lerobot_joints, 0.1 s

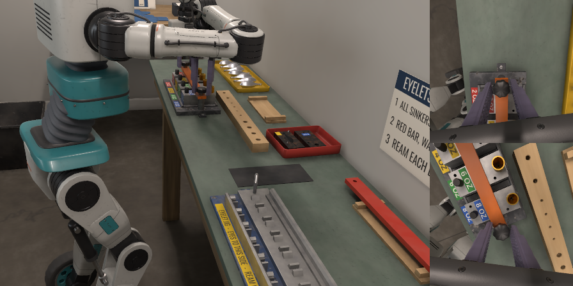R joints 88 30 -83 112 -89 97 -138, 388 -85 82, 0 0 -100, 65 -76 0, 38. L joints 110 40 -113 96 -76 79 131, 485 202 81, 0 0 -100, 98 -19 0, 38. Torso joints 349. Base. Camera -329 -1246 566, 50 74 -44, 84 -53 6
{"right_j1.pos": 88.0, "right_j2.pos": 29.9, "right_j3.pos": -82.5, "right_j4.pos": 112.4, "right_j5.pos": -89.2, "right_j6.pos": 96.6, "right_j7.pos": -137.7, "right_grip.pos": 29, "left_j1.pos": 109.9, "left_j2.pos": 39.6, "left_j3.pos": -112.5, "left_j4.pos": 96.1, "left_j5.pos": -75.6, "left_j6.pos": 79.0, "left_j7.pos": 131.3, "left_grip.pos": 30, "t1.pos": 348.5, "forward.pos": 0.0, "left.pos": 0.0, "turn_left.pos": 0.0}

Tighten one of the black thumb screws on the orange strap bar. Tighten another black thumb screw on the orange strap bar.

{"right_j1.pos": 88.0, "right_j2.pos": 29.9, "right_j3.pos": -82.5, "right_j4.pos": 112.4, "right_j5.pos": -89.2, "right_j6.pos": 96.6, "right_j7.pos": -137.7, "right_grip.pos": 0, "left_j1.pos": 109.9, "left_j2.pos": 39.6, "left_j3.pos": -112.5, "left_j4.pos": 96.2, "left_j5.pos": -75.6, "left_j6.pos": 79.0, "left_j7.pos": 131.2, "left_grip.pos": 0, "t1.pos": 348.5, "forward.pos": 0.0, "left.pos": 0.0, "turn_left.pos": 0.0}
